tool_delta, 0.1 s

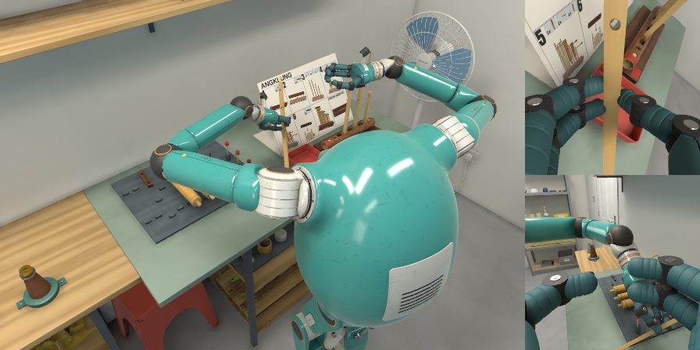R 193 568 1082, -94 -1 -34, -34 -1 94, 23, tips 0 -21 130, 12 20 130, -12 20 130. L 55 761 1130, 57 63 53, 82 -41 -39, 7, tips 0 12 144, 12 -12 146, -12 -12 146. Base. Camera 961, -1 66 75, 100 2 0

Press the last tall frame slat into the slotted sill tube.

R500500500500500500501i500500500m500500500 L522537530493510511493t500472483i500524488m500524488
